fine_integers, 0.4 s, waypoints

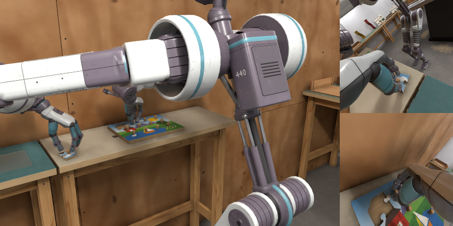R 671 36 39, 22 -5 -97, 50 -85 15, 8, tips 21 45 152, 34 73 155, 9 74 155. L 530 407 43, -2 -3 -100, 50 87 -4, 25, tips 22 -35 153, 34 -80 155, 9 -80 155. Base. Camera -664 705 552, 79 -53 -31, -56 -83 -1
67075,3606,3906,29148,8055,3041,845,2121,4467,15180,3438,7267,15532,928,7435,15457,52962,40689,4328,-8023,-30249,592,2498,2157,-3489,15325,3354,-8016,15457,906,-8038,15456,0,0,0

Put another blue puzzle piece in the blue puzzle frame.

67060,3621,3960,29207,8032,2979,3970,2138,2438,15352,3338,8467,15432,928,8535,15457,53034,40710,3347,-8030,-30252,587,1161,2169,-4109,15326,3357,-7217,15464,906,-7219,15463,26,59,4
